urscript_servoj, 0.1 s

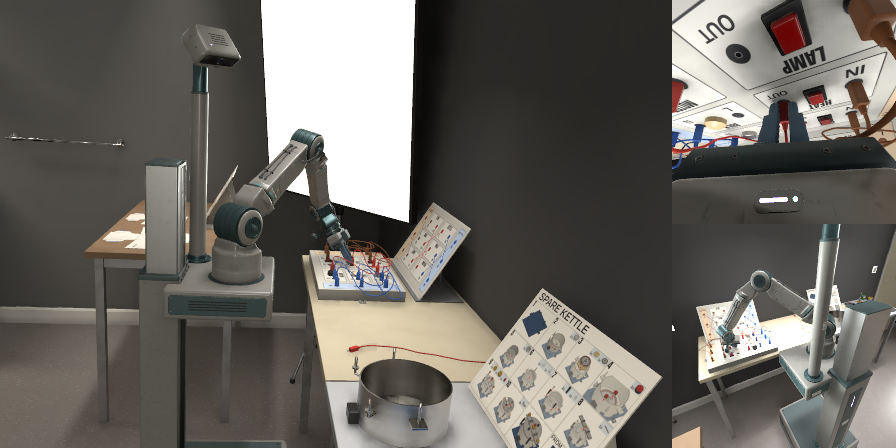R joints -50 50 14 95 -67 49 129, 458 431 60, 54 -18 -82, 32 95 0, 11. Torso joints 558. Base. Camera 170 -1601 683, 11 97 -23, 99 -9 7
servoj([-0.8700, 0.8765, 0.2378, 1.6646, -1.1626, 0.8605, 2.2485])
rq_move(230)
set_torso([0.558])
set_base([0.000, 0.000, 0.0000])

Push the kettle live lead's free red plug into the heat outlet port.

servoj([-0.8707, 0.8748, 0.2376, 1.6667, -1.1624, 0.8612, 2.2490])
rq_move(188)
set_base([0.000, 0.000, 0.0002])
